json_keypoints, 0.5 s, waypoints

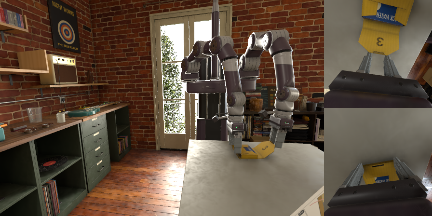R 434 -27 893, 1 1 -100, -100 9 -1, 87. L 449 149 912, -2 -13 -99, -100 9 0, 36. Base. Camera 1190 -309 1211, -98 -7 -16, -7 100 -4
{"right": {"points": [433.7, -27.2, 1013.2, 487.5, -31.6, 893.4, 381.3, -21.5, 892.9]}, "left": {"points": [451.1, 164.7, 1031.4, 421.3, 151.1, 912.6, 477.1, 146.1, 912.4]}, "base": [0.0, 0.0, 0.000]}

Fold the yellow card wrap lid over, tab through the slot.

{"right": {"points": [432.1, -27.3, 1003.4, 486.3, -32.1, 883.9, 380.0, -21.9, 883.0]}, "left": {"points": [455.3, 184.0, 1019.3, 421.1, 109.3, 927.4, 476.9, 104.2, 927.9]}, "base": [0.1, 0.1, 0.000]}
